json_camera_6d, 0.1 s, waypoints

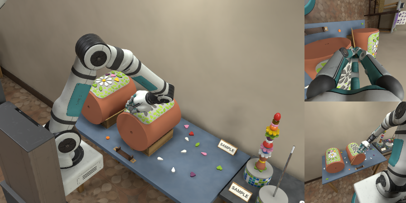R -107 24 1623, -65 24 72, 27 -82 51, 0, tips 0 -7 147, 7 -3 150, 4 6 150, -5 5 150, -6 -3 147. Base. Camera 1298, 4 -79 -61
{"arm": {"position": [-0.107, 0.024, 1.623], "rotation": [-0.713, -0.522, -0.468, 0.265, -0.819, 0.509], "gripper": 0.000, "thumb": [0.000, -0.007, 0.147], "index": [0.007, -0.003, 0.150], "middle": [0.004, 0.006, 0.150], "ring": [-0.005, 0.005, 0.150], "little": [-0.006, -0.003, 0.147]}, "base": [0.000, 0.000, 0.000]}

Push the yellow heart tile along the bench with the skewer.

{"arm": {"position": [-0.082, -0.038, 1.661], "rotation": [-0.813, -0.233, -0.533, -0.043, -0.889, 0.455], "gripper": 0.006, "thumb": [0.000, 0.005, 0.139], "index": [-0.011, 0.004, 0.139], "middle": [-0.007, -0.010, 0.138], "ring": [0.011, -0.013, 0.137], "little": [0.009, 0.003, 0.136]}, "base": [0.000, -0.001, 0.000]}
